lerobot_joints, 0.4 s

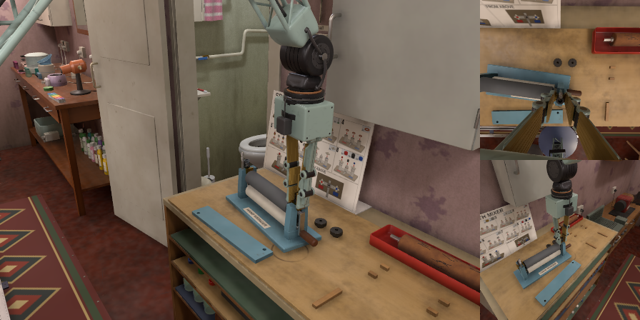R joints 4 39 103 0 38 6, 795 -53 142, 0 0 -100, -18 -98 0, 28. Torso joints 164. Base. Camera 151 -632 591, 58 72 -38, 78 -62 0
{"j1.pos": 4.0, "j2.pos": 38.6, "j3.pos": 103.3, "j4.pos": -0.1, "j5.pos": 38.0, "j6.pos": 6.2, "grip.pos": 16, "t1.pos": 164.3, "forward.pos": 0.0, "left.pos": 0.0, "turn_left.pos": 0.0}

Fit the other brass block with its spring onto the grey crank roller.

{"j1.pos": 4.0, "j2.pos": 38.6, "j3.pos": 103.3, "j4.pos": -0.1, "j5.pos": 38.0, "j6.pos": 6.2, "grip.pos": 22, "t1.pos": 164.3, "forward.pos": 0.0, "left.pos": -0.1, "turn_left.pos": 0.0}
